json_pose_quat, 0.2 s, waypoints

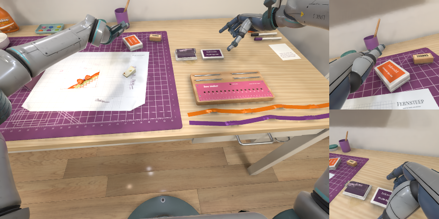R 682 -269 866, -1 64 -77, 100 3 1, 65, tips 15 -10 122, 15 104 118, 6 36 87, -9 31 79, -18 32 70. L 777 123 795, 26 -41 -88, -96 -23 -18, 27, tips 57 -103 74, 26 -140 93, 4 -151 96, -17 -141 93, -40 -121 81. Camera 123 -4 1191, 59 -3 -81, -6 -100 0
{"right": {"position": [0.682, -0.269, 0.866], "rotation": [0.243, -0.655, -0.674, -0.240], "gripper": 0.065, "thumb": [0.015, -0.010, 0.122], "index": [0.015, 0.104, 0.118], "middle": [0.006, 0.036, 0.087], "ring": [-0.009, 0.031, 0.079], "little": [-0.018, 0.032, 0.070]}, "left": {"position": [0.777, 0.123, 0.795], "rotation": [0.077, 0.746, -0.617, 0.238], "gripper": 0.027, "thumb": [0.057, -0.103, 0.074], "index": [0.026, -0.140, 0.093], "middle": [0.004, -0.151, 0.096], "ring": [-0.017, -0.141, 0.093], "little": [-0.040, -0.121, 0.081]}}

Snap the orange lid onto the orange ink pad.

{"right": {"index": [0.015, 0.103, 0.119], "middle": [0.006, 0.036, 0.086], "ring": [-0.009, 0.031, 0.078]}, "left": {"position": [0.769, 0.119, 0.783], "rotation": [0.028, 0.729, -0.655, 0.198], "gripper": 0.026, "thumb": [0.055, -0.104, 0.074], "index": [0.027, -0.140, 0.093], "ring": [-0.017, -0.142, 0.092], "little": [-0.040, -0.120, 0.080]}}
